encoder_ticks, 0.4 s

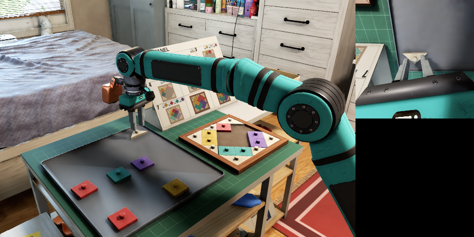R joints -15 31 62 0 87 -2, 932 236 910, 0 0 -100, -30 95 0, 30. Camera 92 699 1411, 71 -54 -45, -61 -79 -1
1875,2404,2750,2047,3034,2024,30

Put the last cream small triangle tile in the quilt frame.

1875,2417,2733,2047,3038,2024,30
